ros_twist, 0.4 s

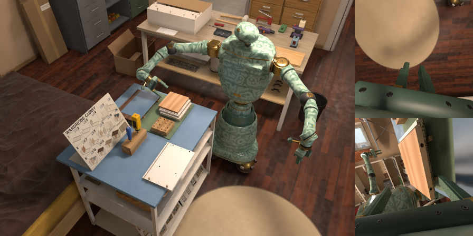R 399 -485 112, 0 90 -45, -2 -45 -90, 110. L 575 544 108, 0 1 -100, -96 29 0, 22. Base. Camera 1936 476 1562, -63 -35 -69, -48 88 0

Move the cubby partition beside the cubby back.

right_twist: {linear: {x: 0.000, y: 0.000, z: 0.000}, angular: {x: 0.00, y: 0.00, z: 0.00}}
right_gripper: {position: 0.110}
left_twist: {linear: {x: 0.000, y: 0.000, z: 0.000}, angular: {x: 0.00, y: 0.00, z: 0.00}}
left_gripper: {position: 0.022}
cmd_vel: {linear: {x: -0.012, y: -0.058}, angular: {z: 0.153}}
